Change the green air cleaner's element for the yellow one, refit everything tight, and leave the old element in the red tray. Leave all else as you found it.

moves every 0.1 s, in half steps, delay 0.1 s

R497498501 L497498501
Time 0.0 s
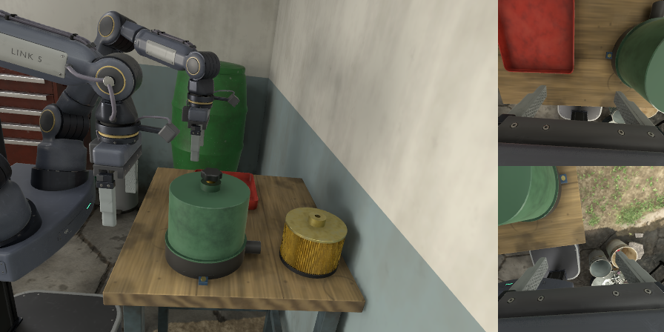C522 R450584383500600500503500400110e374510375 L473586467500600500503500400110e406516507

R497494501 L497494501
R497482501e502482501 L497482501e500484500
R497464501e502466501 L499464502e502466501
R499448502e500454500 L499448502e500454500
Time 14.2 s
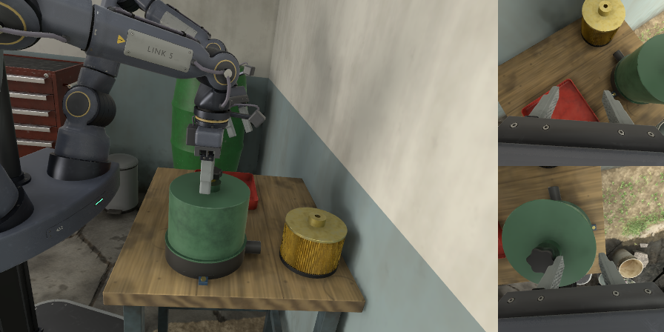C522 R488580405500600500502500400056e421503366 L502573478541587472444500417070e408489511

R537498525
R525498542
R508498552
R489498554
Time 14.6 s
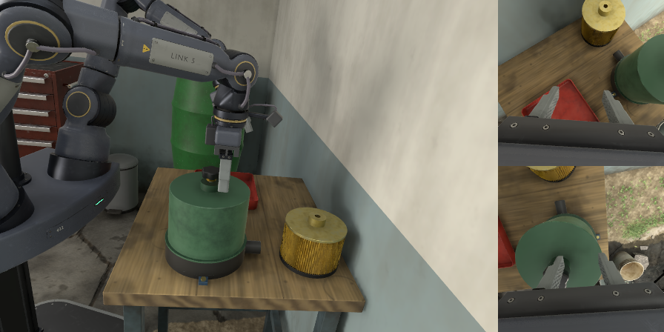C522 R496579410500600500502500400056e428508371 L502573478541587472444500417070e408489511

R470498543
R452498533
R442498512
R446500498
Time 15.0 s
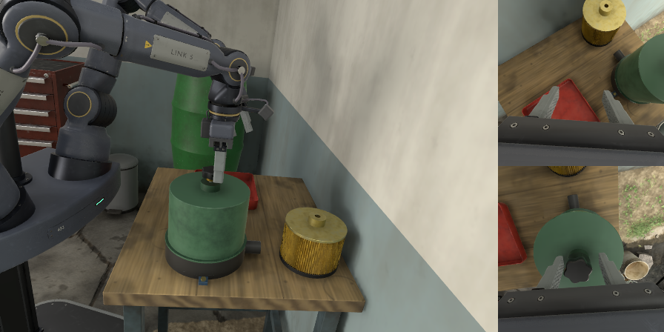C522 R490579419501600500502500400056e427506374 L502573479541586472444500417070e408489511

R477506503
R506514507
R512514508
hold
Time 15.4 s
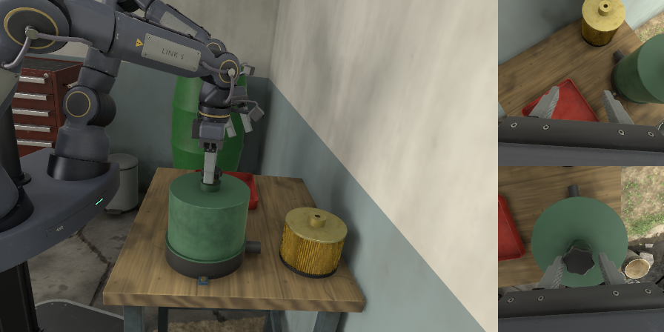C522 R487581420500600500502500400056e425505374 L502573478541587472444500417070e408489511

hold
hold
hold
hold
R498498499500506500500
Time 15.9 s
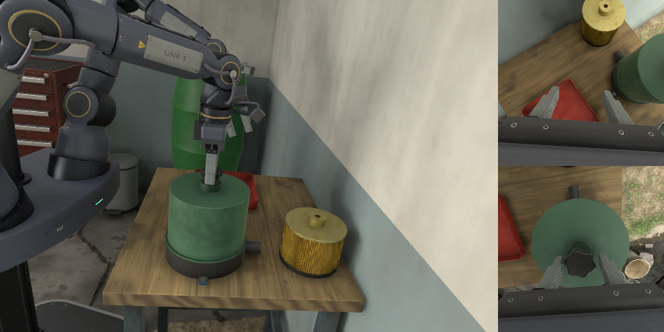C522 R487582420500600500502500400056e426505374 L502573478541587472444500417070e408489511

R498498499500512500479
R498498499500510500500
hold
hold
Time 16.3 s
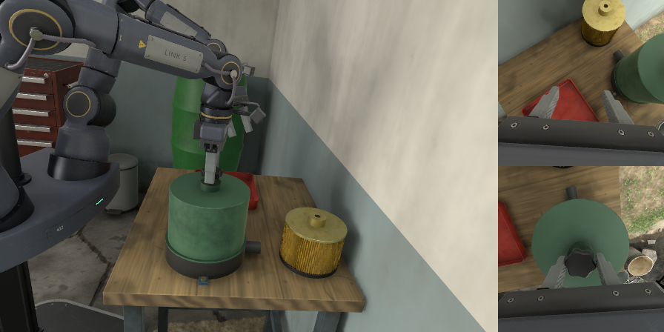C522 R488581420500600500496500400044e426505375 L502573478541587472444500417070e408489511

hold
hold
R497498497500494500500
R496498498500458500500
R496498498500416500500
